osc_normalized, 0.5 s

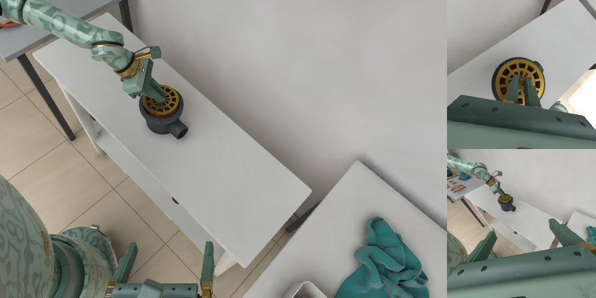R 407 -168 402, 43 73 -54, 90 -38 21, 110. L 522 298 138, 49 -24 -83, -44 -90 0, 13. Camera 396 -251 930, 26 37 -89, 92 -38 12

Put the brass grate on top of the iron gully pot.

[0.000, 0.000, 0.000, 0.000, 0.000, 0.000, -1.00, 0.001, -0.003, -0.059, 0.000, 0.000, 0.000, 1.00]
